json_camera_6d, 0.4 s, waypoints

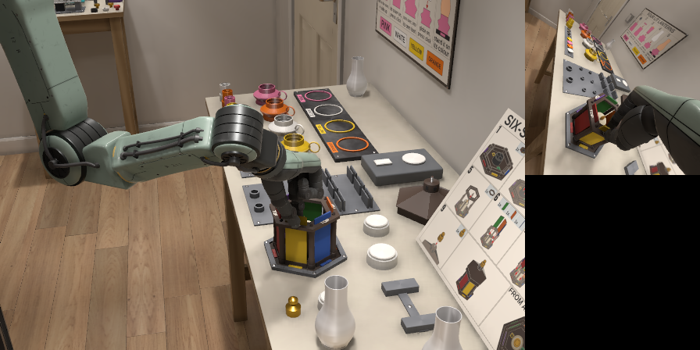R 60 71 1115, 22 85 48, 50 -52 70, 0, tips 19 48 148, 22 65 150, 8 54 75, -13 52 67. Base. Camera 1556, -3 -88 -47
{"arm": {"position": [0.060, 0.071, 1.115], "rotation": [-0.838, -0.085, 0.539, 0.500, -0.517, 0.695], "gripper": 0.000, "thumb": [0.019, 0.048, 0.148], "index": [0.022, 0.065, 0.150], "middle": [0.008, 0.054, 0.075], "ring": [-0.013, 0.052, 0.067]}, "base": [0.000, 0.000, 0.000]}

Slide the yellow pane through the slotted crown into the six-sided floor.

{"arm": {"position": [0.060, 0.072, 1.116], "rotation": [-0.838, -0.085, 0.539, 0.500, -0.517, 0.695], "gripper": 0.000, "thumb": [0.020, 0.047, 0.148], "index": [0.022, 0.065, 0.150], "middle": [0.008, 0.053, 0.076], "ring": [-0.013, 0.052, 0.067]}, "base": [0.000, 0.000, 0.000]}
